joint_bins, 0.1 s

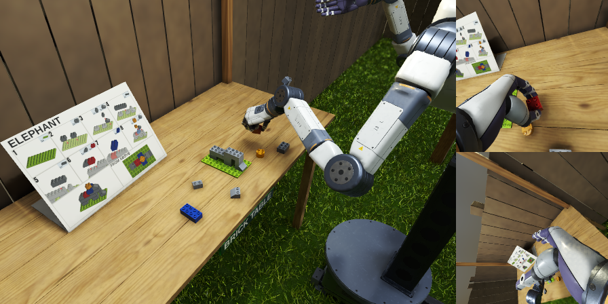R joints 33 33 -10 133 -120 66 -62, 499 -83 482, 16 98 7, 90 -12 -41, 96, tips 15 -12 123, 21 106 124, 4 106 125, -13 107 122, -28 104 102. L joints 6 39 -17 114 17 -70 64, 526 277 91, 15 -28 -95, -88 -47 -1, 26, tips 15 -25 124, 24 -65 125, 7 -65 125, -10 -42 56, -22 -42 51. Torso joints 754. Base. Camera -49 1059 735, 53 -58 -62, -73 -68 0

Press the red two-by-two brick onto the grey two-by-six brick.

128 128 128 128 128 128 128 255 128 128 128 128 128 128 128 128 128 128 128 128 128 128 128 129 124 131 127 120 121 136 29 128 128 128 128 128 128 128 128 128 128 128 128 128 128 128 128 128 128 128
